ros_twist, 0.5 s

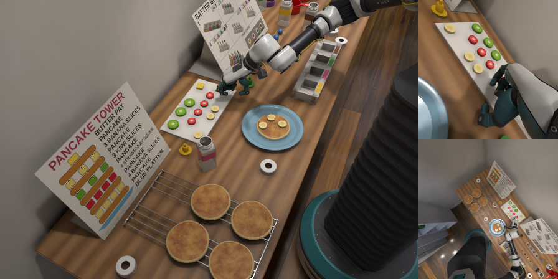R 378 -540 905, 0 1 -100, 84 -54 0, 25, tips 16 19 107, 16 74 107, 6 44 74, -10 40 66, -21 39 59. Base. Camera 902 197 1760, -31 -55 -77, -85 53 -4

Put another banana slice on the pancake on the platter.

twist: {linear: {x: 0.014, y: -0.149, z: -0.043}, angular: {x: 0.00, y: 0.01, z: 0.25}}
gripper: {position: 0.024}
thumb: {thumb_x: 0.000, thumb_y: 0.000, thumb_z: 0.000}
index: {index_x: 0.000, index_y: 0.000, index_z: 0.000}
middle: {middle_x: 0.000, middle_y: 0.000, middle_z: 0.000}
ring: {ring_x: 0.000, ring_y: 0.000, ring_z: 0.000}
little: {little_x: 0.000, little_y: 0.000, little_z: 0.000}
cmd_vel: {linear: {x: 0.000, y: 0.000}, angular: {z: 0.000}}
